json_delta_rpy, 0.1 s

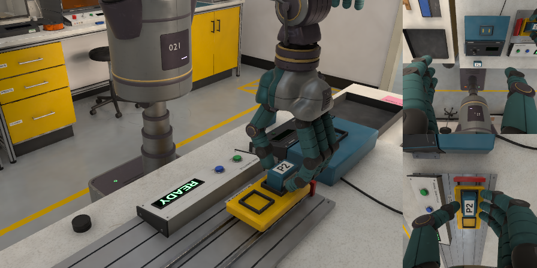R 891 -332 108, 1 0 -100, 100 2 1, 55, tips 0 -43 231, 37 41 235, 0 40 235, -37 41 235. L 751 55 396, 0 0 -100, 0 -100 0, 202, tips 0 120 232, 37 -117 234, 0 -117 234, -37 -117 234. Camera 1235 -946 558, -62 63 -47, 72 70 -1

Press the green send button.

{"right": {"position": {"x": -2.4, "y": 0.3, "z": 12.5}, "rotation": {"roll": 0.2, "pitch": -0.1, "yaw": 0.0}, "grip": 0.28}}
